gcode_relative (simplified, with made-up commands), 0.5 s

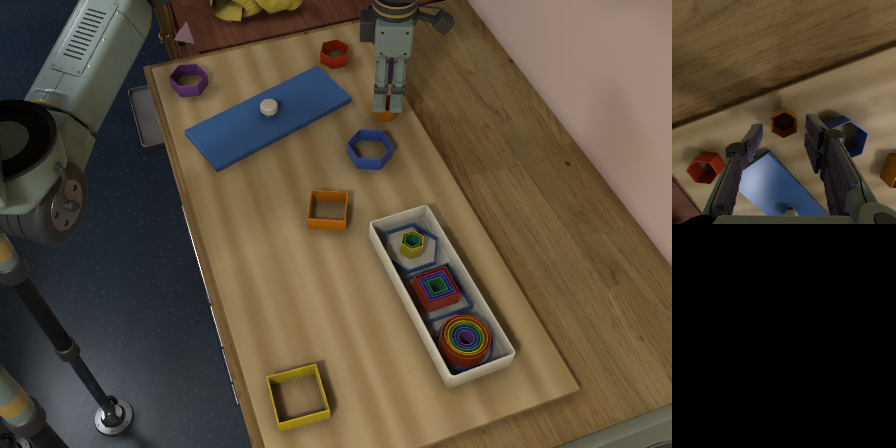R 761 81 978, 0 0 -100, -35 -94 0, 54. Base. Camera 402 -672 1727, 21 56 -80, 94 -34 1

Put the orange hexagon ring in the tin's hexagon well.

G91 G1 X0.2 Y0.5 Z-15.3 A0.0 B0.0 C-0.5 S53.6
